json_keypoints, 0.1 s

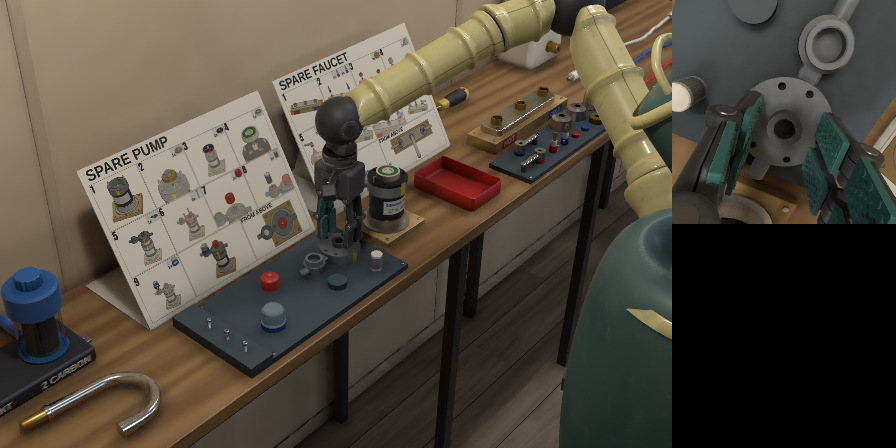R 690 -179 928, 0 0 -100, 100 -9 0, 44. Camera 28 1120 1910, 38 -74 -55, -89 -46 0
{"arm": {"points": [690.1, -179.3, 1047.6, 658.7, -176.2, 927.6, 722.0, -181.8, 927.7]}}

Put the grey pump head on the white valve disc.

{"arm": {"points": [690.2, -179.7, 1034.3, 658.6, -176.6, 914.3, 722.4, -182.3, 914.4]}}
